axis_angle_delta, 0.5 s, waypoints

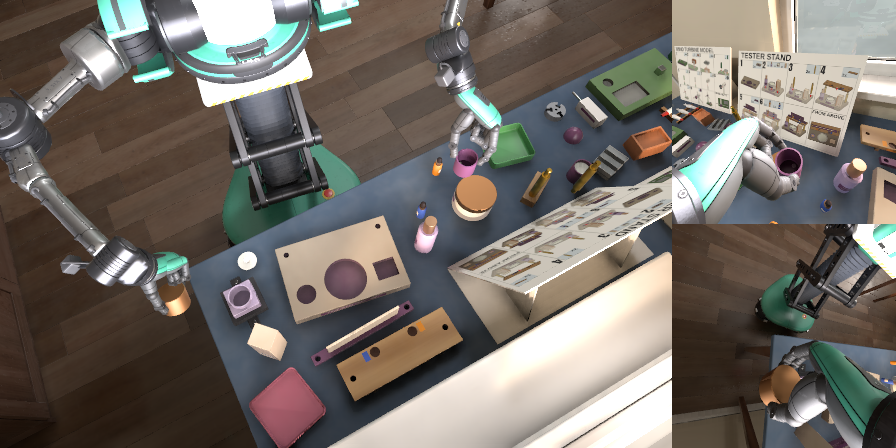R 540 -296 116, 46 -7 -89, -82 36 -45, 51, tips 15 13 124, 24 79 125, 6 80 125, -10 43 56, -22 41 51. L 476 365 195, 39 -32 -86, -63 -78 0, 24, tips 15 -19 124, 14 -71 125, 7 -45 63, -10 -42 56, -22 -41 51. Base. Camera 902 -12 1026, -40 8 -91, 30 95 -5

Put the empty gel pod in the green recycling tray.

right position: 0.0 0.0 0.0; gripper: 3.6; thumb: 0.1 2.1 -0.4; index: -0.1 -1.0 -0.1; middle: 0.1 -1.2 -0.3; ring: 0.0 0.0 0.0; little: 0.1 -0.1 0.1
left position: -7.5 16.3 -7.8; rotation: 0.03 0.03 1.00 22.9; gripper: 0.9; thumb: 0.1 -1.7 -0.3; index: 0.3 1.8 -0.4; middle: 0.0 0.0 0.0; ring: 0.0 0.0 0.0; little: 0.1 0.0 0.0
base: 0.0 0.0 0.0
